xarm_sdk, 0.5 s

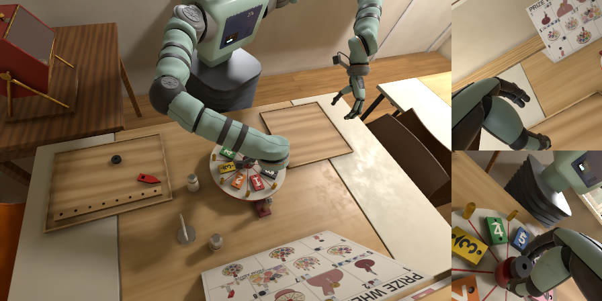R 491 -290 102, 0 0 -100, -80 60 0, 39, tips 13 13 105, 18 65 105, 4 65 106. L 595 42 192, -9 -28 -96, -94 33 -1, 57, tips 13 -4 104, 18 -74 105, 4 -74 105. Base. Camera 685 -635 706, -37 42 -83, 68 73 7
right.set_servo_cartesian([490.5, -290.2, 101.9, -180.0, 0.0, -126.7])
right.set_gripper_position(413)
right.move_thumb(12.8, 13.5, 104.7)
right.move_index(17.9, 65.2, 105.5)
right.move_middle(3.8, 65.2, 105.5)
left.set_servo_cartesian([595.4, 42.5, 192.2, -179.5, -17.1, -109.6])
left.set_gripper_position(606)
left.move_thumb(12.7, -4.2, 104.3)
left.move_index(17.7, -74.2, 105.0)
left.move_middle(3.7, -74.3, 105.4)
base.move(0.0, 0.0, 0.0)

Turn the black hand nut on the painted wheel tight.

right.set_servo_cartesian([490.6, -289.9, 101.8, -179.9, -0.2, -126.8])
right.set_gripper_position(262)
right.move_thumb(12.9, 20.9, 104.8)
right.move_index(17.9, 56.4, 105.5)
right.move_middle(3.9, 56.8, 105.5)
left.set_servo_cartesian([595.8, 42.5, 191.7, -179.5, -17.1, -109.6])
left.set_gripper_position(610)
left.move_thumb(12.8, -4.2, 104.2)
left.move_index(17.6, -74.4, 105.0)
left.move_middle(3.8, -74.5, 105.4)
base.move(-0.1, 0.0, 0.0)
